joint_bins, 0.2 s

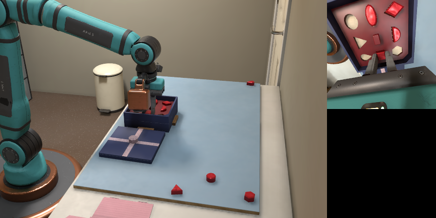R joints -4 0 107 0 73 86, 648 44 73, 0 0 -100, 99 14 0, 23. Base. Camera 1129 -1039 695, -32 83 -46, 93 36 -1

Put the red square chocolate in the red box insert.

128 128 128 128 128 128 87 128 128 128
